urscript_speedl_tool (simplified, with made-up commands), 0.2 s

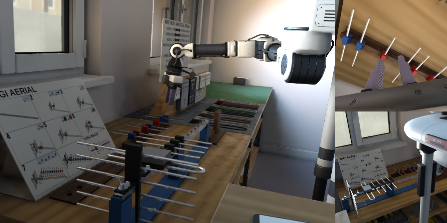R 23 263 1442, -11 99 3, 37 7 -93, 29. Base. Camera 410, 1 21 98, 100 -6 0

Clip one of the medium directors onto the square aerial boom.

speedl(in_tool([0.077, -0.256, 0.081, 0.03, -0.07, 1.37]), a=5)
rq_move(188)
set_base([0.000, 0.000, 0.00])
